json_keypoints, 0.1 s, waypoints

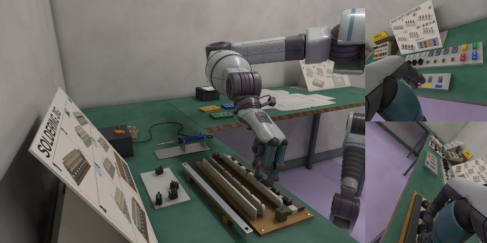R 672 -342 843, 22 2 -98, 68 71 17, 9, tips 21 39 152, 24 81 155, 9 56 78. L 718 -22 1033, 0 0 -100, -100 0 0, 119, tips 22 14 152, 30 -130 154, 6 -130 154. Camera 1232 -228 1174, -80 -50 -32, -52 85 -3
{"right": {"points": [645.7, -343.8, 960.2, 662.3, -351.9, 840.8, 682.0, -331.2, 845.6], "thumb": [20.6, 39.0, 152.5], "index": [23.6, 81.0, 154.7], "middle": [9.1, 55.9, 78.3]}, "left": {"points": [718.2, -22.4, 1153.5, 648.6, -22.4, 1033.5, 787.6, -22.4, 1033.4], "thumb": [21.5, 13.5, 151.9], "index": [29.9, -129.7, 153.6], "middle": [5.8, -130.2, 154.5]}}

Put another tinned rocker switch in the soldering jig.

{"right": {"points": [645.5, -345.5, 964.0, 662.1, -353.6, 844.4, 682.9, -331.4, 849.8], "thumb": [21.6, 35.7, 152.6], "index": [24.2, 79.7, 154.9], "middle": [9.1, 55.9, 78.2]}, "left": {"points": [718.2, -22.7, 1153.3, 648.6, -22.6, 1033.3, 787.6, -22.6, 1033.3]}}
